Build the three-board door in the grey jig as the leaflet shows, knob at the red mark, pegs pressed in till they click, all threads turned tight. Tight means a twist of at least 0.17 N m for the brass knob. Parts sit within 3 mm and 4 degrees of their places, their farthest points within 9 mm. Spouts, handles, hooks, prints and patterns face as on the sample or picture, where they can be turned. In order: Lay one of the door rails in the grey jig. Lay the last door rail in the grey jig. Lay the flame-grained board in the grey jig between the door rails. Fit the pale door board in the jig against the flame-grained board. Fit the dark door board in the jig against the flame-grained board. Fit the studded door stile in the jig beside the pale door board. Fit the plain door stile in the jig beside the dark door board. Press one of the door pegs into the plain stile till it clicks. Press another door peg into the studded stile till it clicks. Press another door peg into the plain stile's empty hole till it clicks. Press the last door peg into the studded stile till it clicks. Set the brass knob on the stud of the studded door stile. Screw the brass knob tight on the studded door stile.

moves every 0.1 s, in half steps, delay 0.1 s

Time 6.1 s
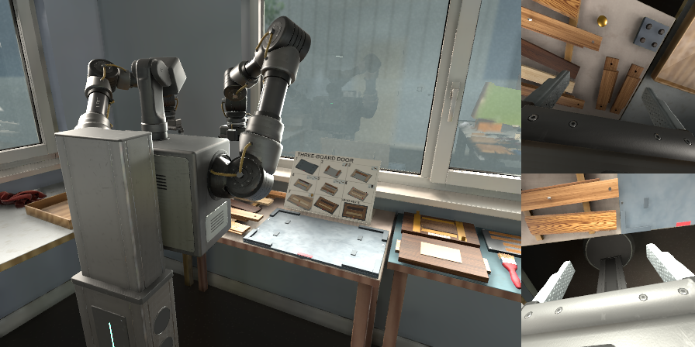C518 R476578522500600500594500465110e515481474 L394581596500600500407500536110e350504551

hold
R500496500 L500496500
R500488500e500488500 L500488500e500488500
R500476500e500474500 L500476500e500474500
R499464498e501462502 L500464500e500464500
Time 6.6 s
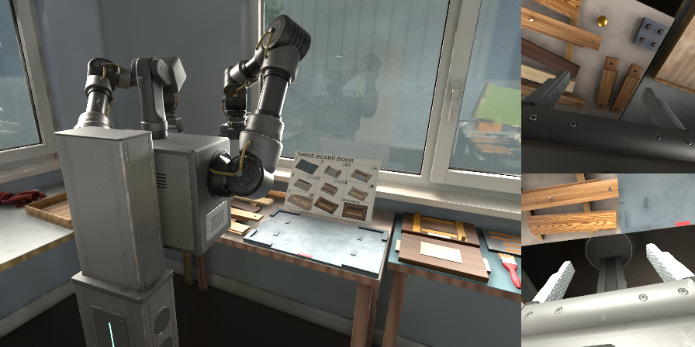C518 R476576522500600500594500465110e515480473 L394579596500600500407500536110e350503551

R499456498e499458498 L501454497e500458500
R500446500e499454494 L501444497e502452496
R500450500e500456496 L500450500e501454497
R501456497e502458499 L500458500e500458500
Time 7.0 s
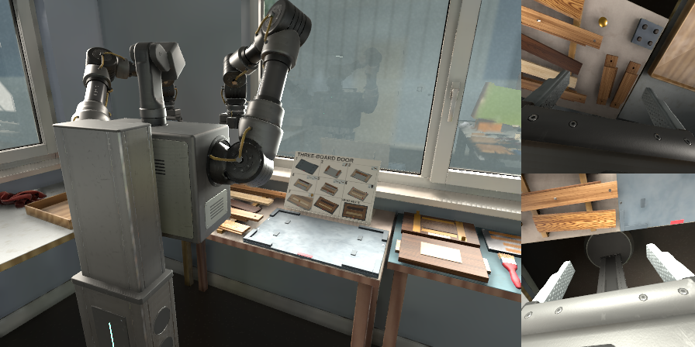C518 R476566522500600500594500465110e515471473 L394568596500600500407500536110e351494551

R500460500e501460502 L500462500e500460500
R501458502e500460500 L500458500e500458500
R500462500e498460501 L500460500e500460500
R499460498e500460500 L500460500e500460500
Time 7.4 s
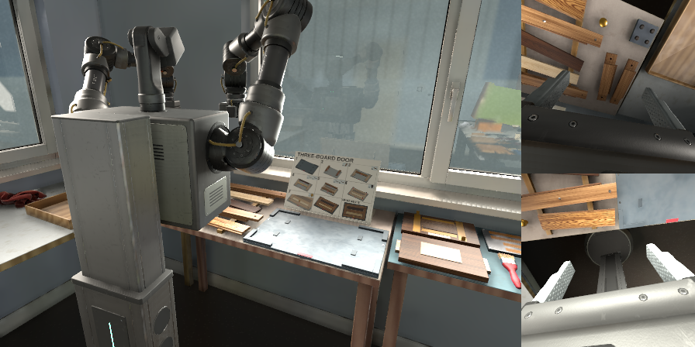C518 R476557522500600500594500465110e515462473 L394560596500600500407500536110e351485551

R499460498e500460500 L500460500e500460500
R500462500e501460502 L500460500e498460501
R502460499e500458500 L500458500e500460500
R500460500e500458500 L500460500e500460500
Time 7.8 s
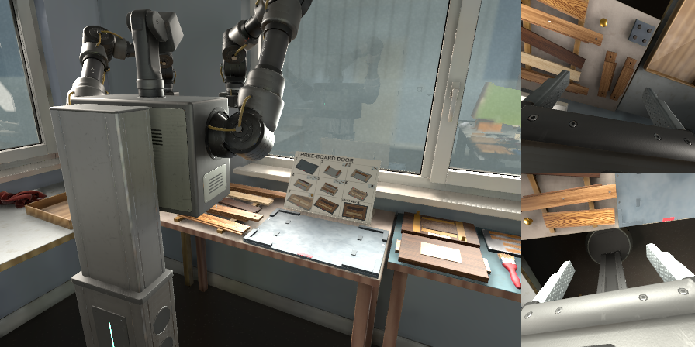C518 R476548522500600500594500465110e515453473 L394551596500600500407500536110e351476551

R500458500e500458500 L500460500e500460500
R500460500e501458502 L500460500e500460500
R500458500e500458500 L500458500e500460500
R500462500e501460502 L502462499e498460501
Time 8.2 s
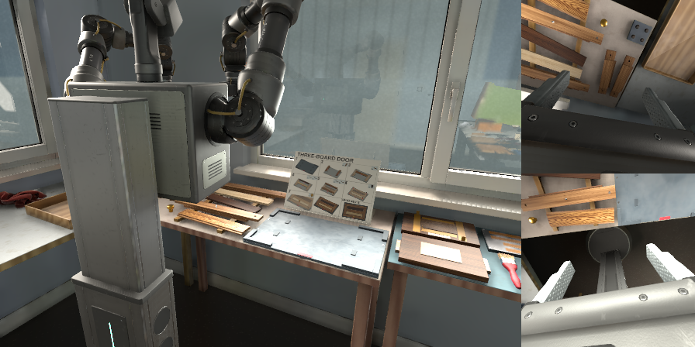C518 R476539522500600500594500465110e515445473 L394542596500600500407500536110e351467551

R500472500e500462507 L502472499e496464505
R500484500e501476506 L500484500e498478504
R500494500
R500500500
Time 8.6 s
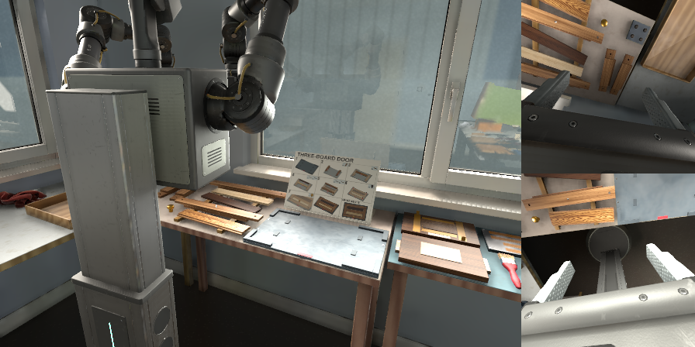C518 R476534522500600500594500465110e515437474 L394537596500600500407500536110e350460552

hold
hold
hold
B500500498
B499500490
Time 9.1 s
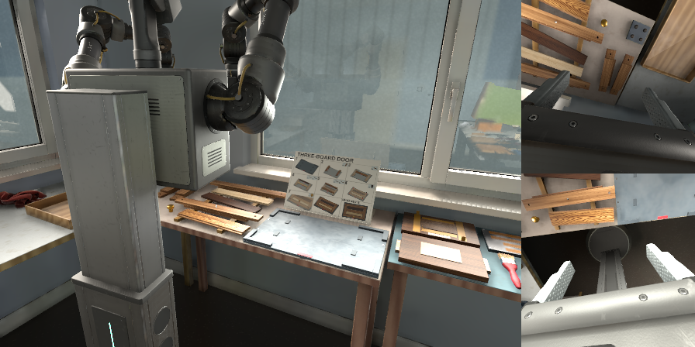C518 R476534522500600500594500465110e515437474 L394537596500600500407500536110e350460551

L500500500 B497500479
L503500498 B495500467
R504498495 B494500456
B493500446
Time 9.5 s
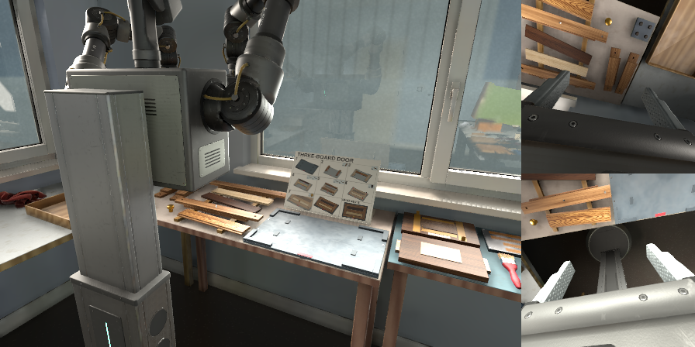C518 R480534519500600500591500459110e516437468 L402537597500600500409500541110e356460554

L503498498 B492500438
R503500498 L503498498 B491501432
L502498499 B490501427
B489501424
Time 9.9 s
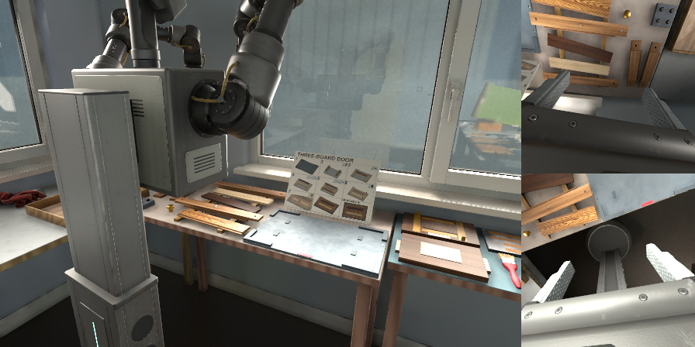C518 R491534506500600500584500446110e518437447 L426537595500600500416500555110e377460562

B489501424
B489501423
B490501425
B490501428
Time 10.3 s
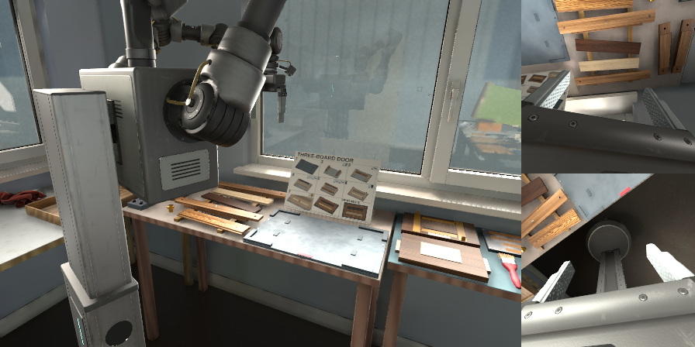C518 R503534481500600500567500426110e515437421 L464537585500600500433500574110e404460565

B491501435
B492500444
B494500451
L497500502 B495500461
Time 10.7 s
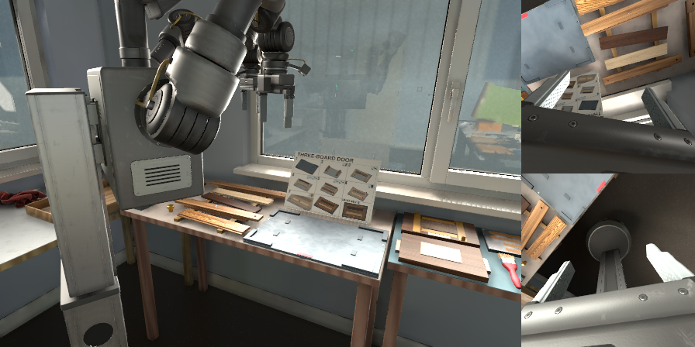C518 R508534461500600500551500414110e507437399 L490537570500600500449500586110e428460563

R498500504 B496500472
B498500484
R499500505 L496500505
hold
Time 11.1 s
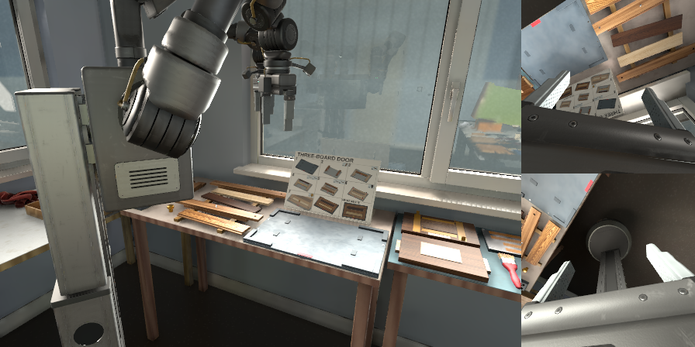C518 R508534452500600500543500410110e502437390 L501537562500600500458500591110e438460561

hold
hold
hold
L474518515500496500464
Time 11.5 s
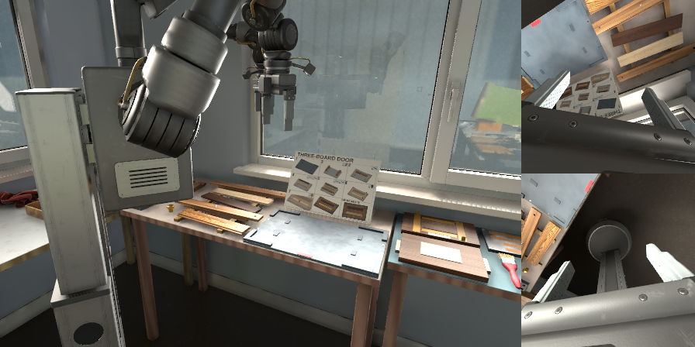C518 R508534453500600500543500410110e502437391 L501537563500600500458500591110e438460561

L448538534500492500500
L432552550500490500500
L426556556500490500500
L423558555500490500500e432538546
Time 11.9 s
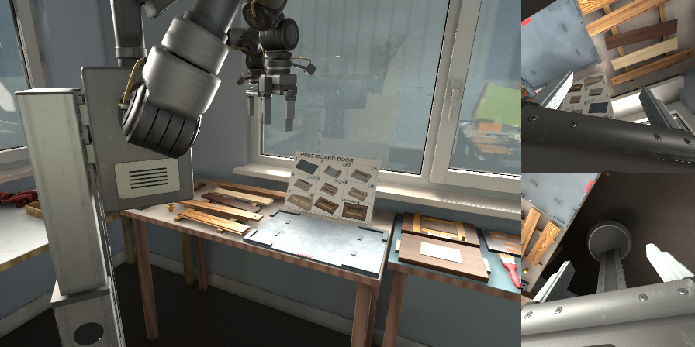C518 R509534452500600500543500410110e503437391 L492544569500600500453500588095e430465568

L425556550500488500500e432538541
L427556549500488500500e432542539
L428556551500488500500e435544535
L427558553500488500500e436546530
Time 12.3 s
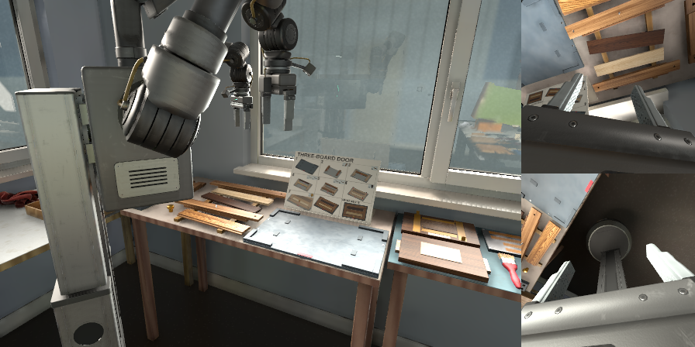C518 R508534452500600500543500410110e502437391 L476557580500600500446500584074e415474578

L425558554501488502500e435552528
L424558553501488502500e434568529
L424558553500486500500
L424558553500486500500
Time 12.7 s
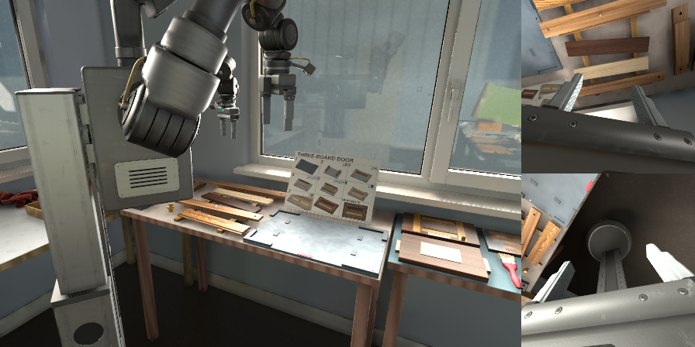C518 R508534453500600500543500410110e503437391 L460569592500600500439500579074e401486585

L424558553501488502500
L426556552503488501500
L426558552503486501500
L426558552500486500500e445572501
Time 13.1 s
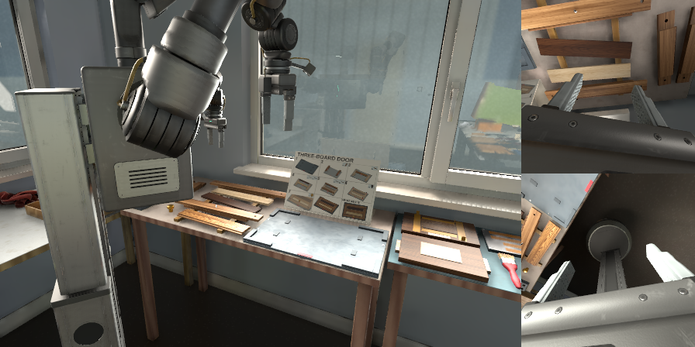C518 R508534452500600500543500410110e502437391 L444582604500600500431500573074e387500588

L426558552500488500500e451574498
L423558551501488502500e456562495
L423558551501486502500e462550494
L423556551503486501500e467538491
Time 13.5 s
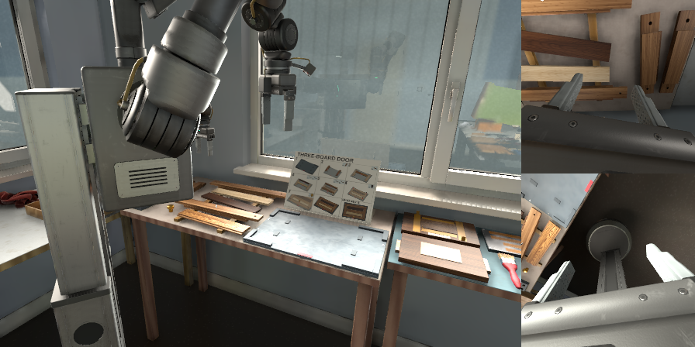C518 R508534452500600500543500410110e503437391 L428595615500600499425501566074e376514587

L425556550502488499500e472530491
L426556552502488499500e483520494
L425558550501488502500e491514496
L425558550501488502500e500510500
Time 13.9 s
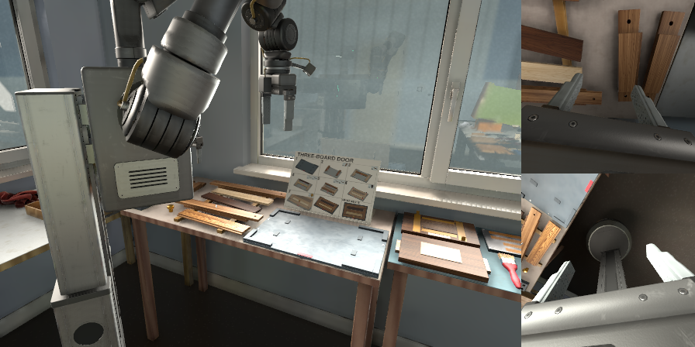C518 R508534452500600500543500410110e502437391 L411607626500600499419501558074e370521586

L425556550502488499500e511506503
Re500496500 L427558549502490499500e519514505
L429564545503490501500e532526512
L426580544503490501500e542540513
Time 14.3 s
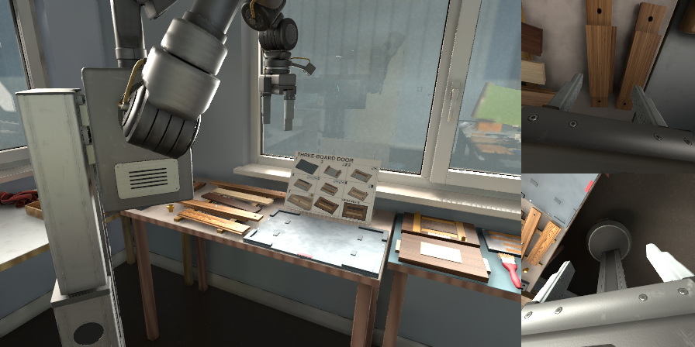C518 R508534453500600500543500410110e502437390 L396619636500600499414501551074e372522586

L426592544502490499500e552558514
L438592533500492500500
L461574520
L486538508
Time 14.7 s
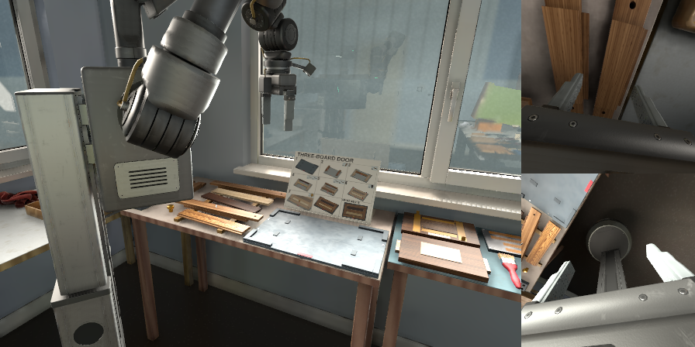C518 R508534452500600500543500410110e502437391 L383634644500600500411500546074e382532588

L498510501
hold
hold
hold
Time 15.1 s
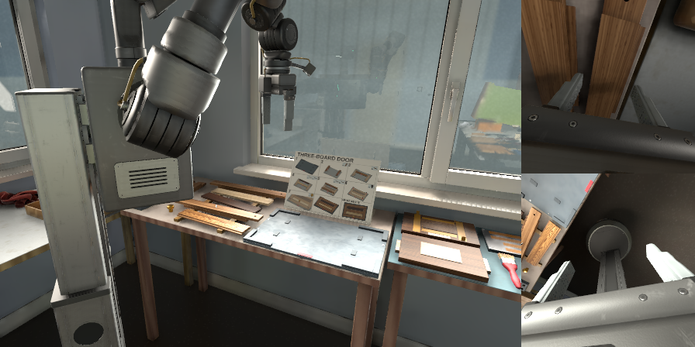C518 R508534452500600500543500410110e502437391 L381639645500600500411500545074e384537588

hold
hold
L502500499
hold
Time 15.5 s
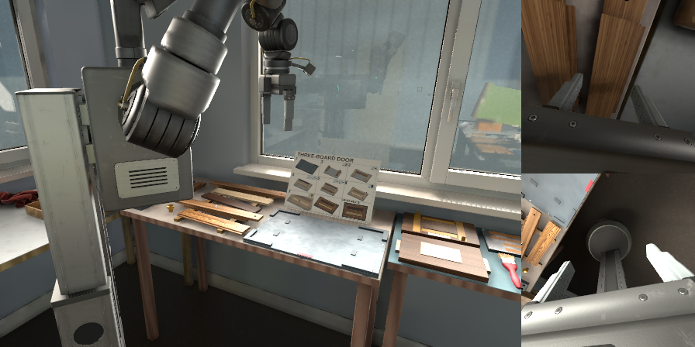C518 R508534453500600500543500410110e502437391 L381639645500600500411500545074e384537588

hold
hold
hold
L501520502
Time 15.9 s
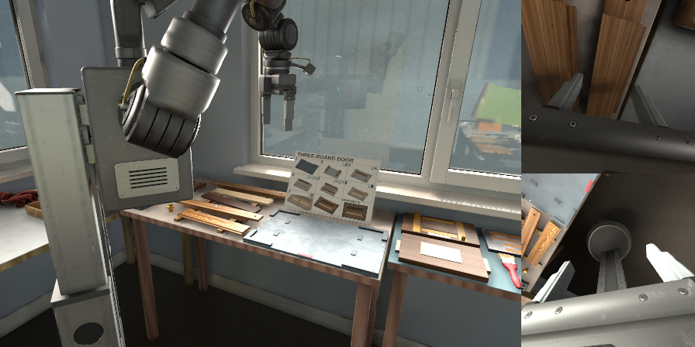C518 R508534452500600500543500410110e502437391 L382639645500600500411500545074e384537588

L504538502
L504542502
L501532502
L500516500
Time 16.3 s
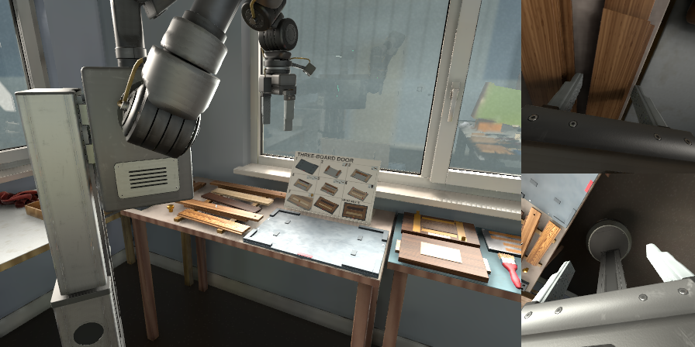C518 R508534452500600500543500410110e502437391 L382647646500600500411500545074e388544587

L499504498
hold
hold
hold
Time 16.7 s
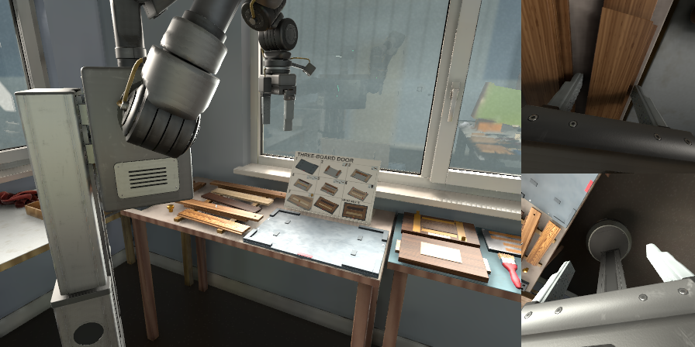C518 R508534452500600500543500410110e502437391 L382648646500600500411500545074e389546587

hold
L500498500
hold
hold
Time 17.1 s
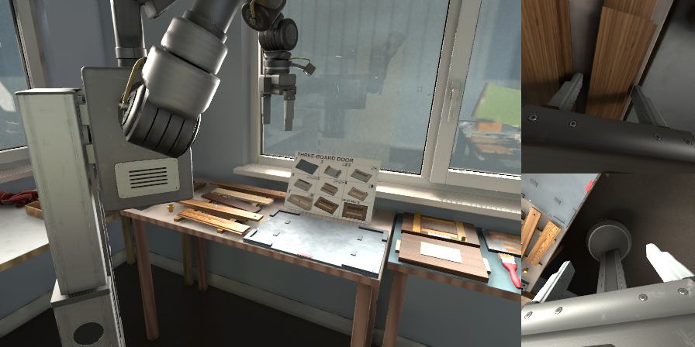C518 R508534452500600500543500410110e502437391 L382648646500600500411500545074e389546587

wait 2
L500500500500498500460
L500500500500498500460
L499498498500500500460
L499498498500500500460
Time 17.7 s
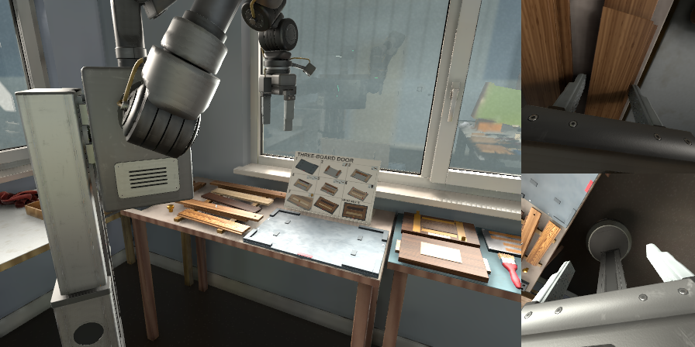C518 R508534452500600500543500410110e502437391 L382648646500600500410500544059e389546587

L500498500500500500490
L502498499500500500490
L502482499500500500490
L502452499500502500500
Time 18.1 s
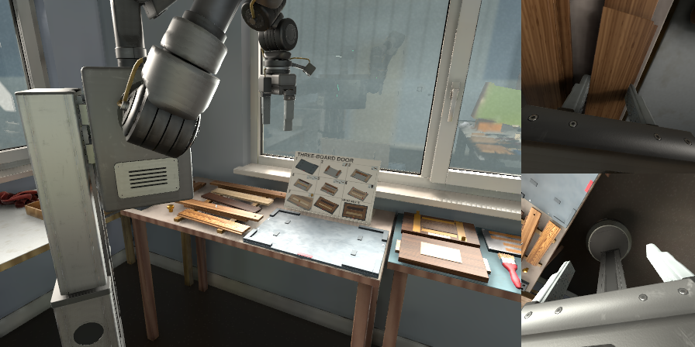C518 R508534452500600500543500410110e502437391 L382648646500600500411500545052e389546587

L512430489500510500500
L529422470500522500500
L544436456500532500500
L553458451498536501500
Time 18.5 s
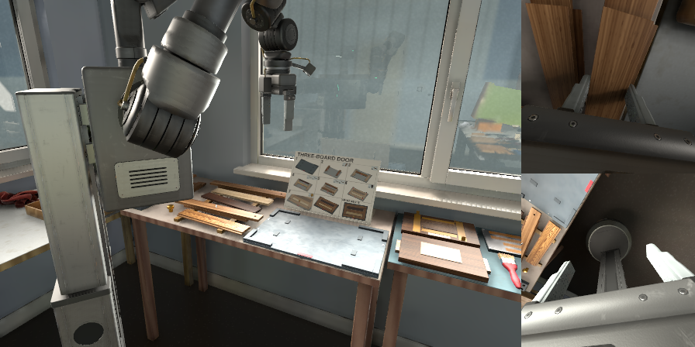C518 R508534453500600500543500410110e502437391 L385635643500600500414500551052e381531588

L557478454498538501500
L558492456497538499500
L557498454497538499500
L556500452500538500500
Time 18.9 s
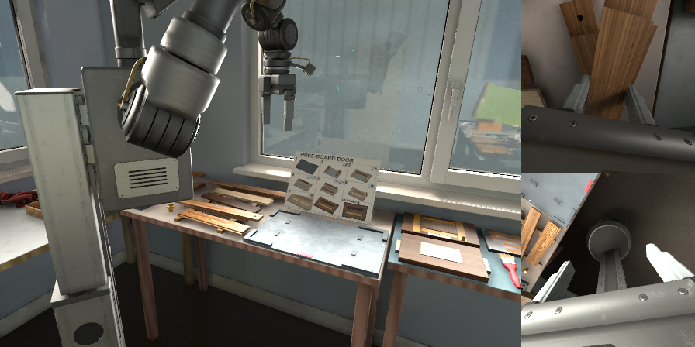C518 R508534452500600500543500410110e502437391 L396629633500600500432500573052e373526587

L553498451500538500500
L554498453499538498500
L557498454499538498500
L556500452498538501500
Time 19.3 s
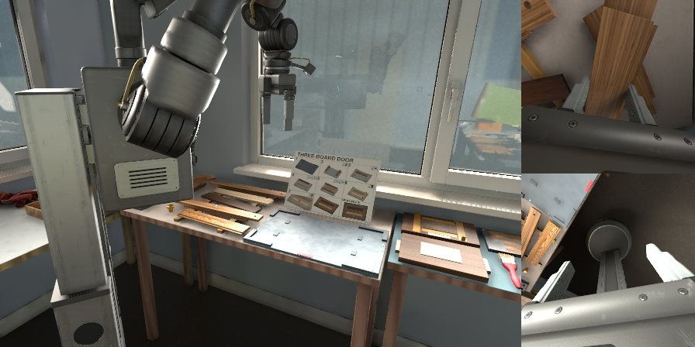C518 R508534452500600500543500410110e502437391 L408629623500600500455500590052e373525586

L556500452498538501500
L556498452500538500500
L556498452499538498500e524494509
L556498452499538498500
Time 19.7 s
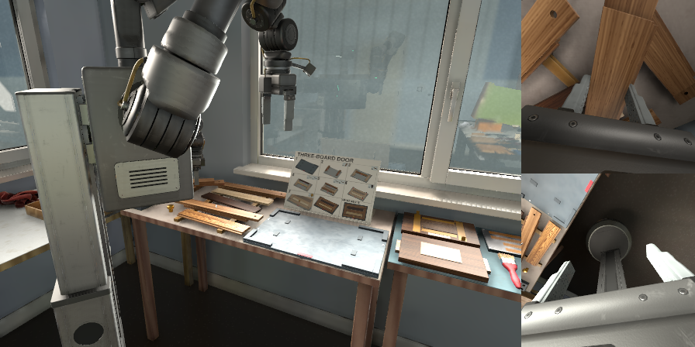C518 R508534453500600500543500410110e502437391 L420630613499600500483500598052e376525587

L555498455500538500500
L554500453498538501500
L554498453497538499500
L554498453499538498500
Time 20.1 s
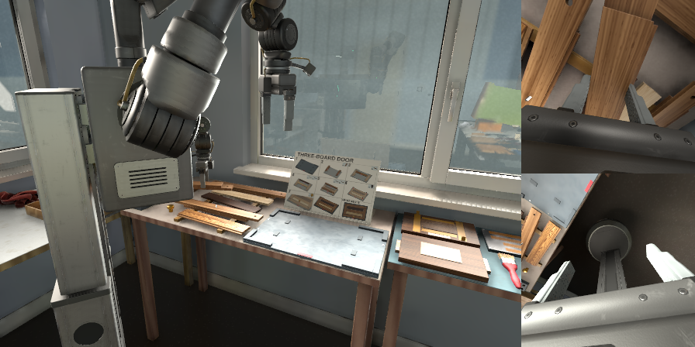C518 R508534452500600500543500410110e502437391 L432630602499600499512501599052e384525589

L556498452500538500500
L554498453500538500500
L554498453498538501500
L556500452497538499500
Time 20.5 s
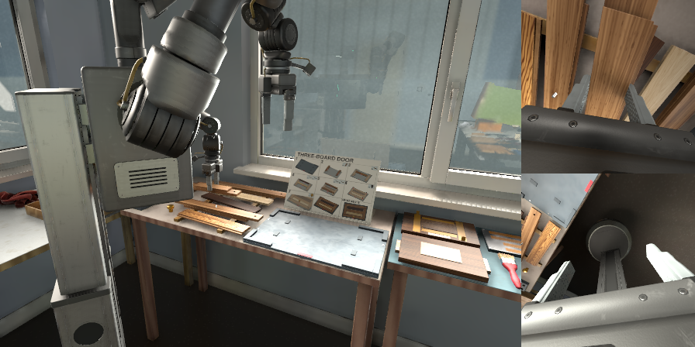C518 R508534452500600500543500410110e502437391 L443629592499600499540501592052e393525591

L557500454499538498500
L555498455500538500500e560498500
L556498452500538500500e568496498
L556498452499538498500e564500496
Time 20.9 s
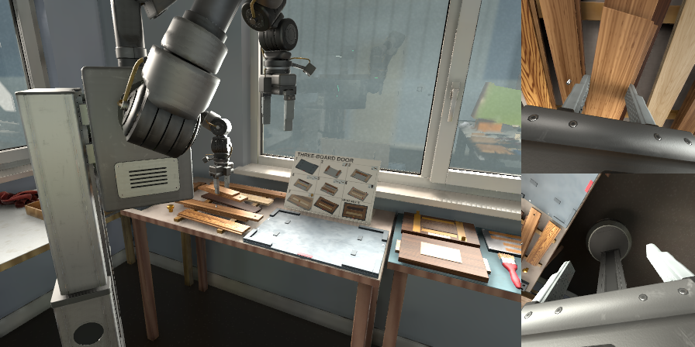C518 R508534453500600500543500410110e502437391 L455630582499600499564502577052e406526591

L554498453499538498500e559500494
L554498453499538498500
L554498453500538500500
L554500453500538500500
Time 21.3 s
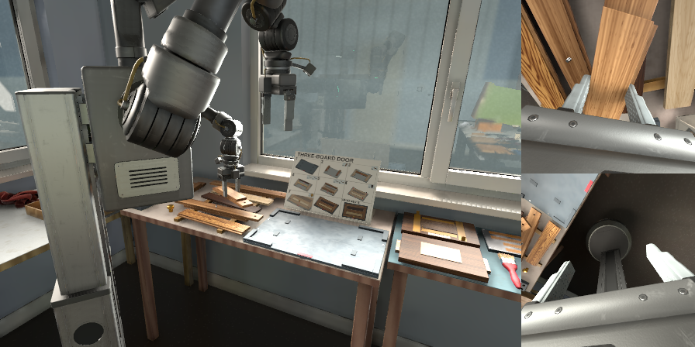C518 R508534452500600500543500410110e502437391 L467630572499600498583501555052e419526589

L556498452499538498500
L556498452497538499500
L556498452498538501500
L554500453500538500500e570496474
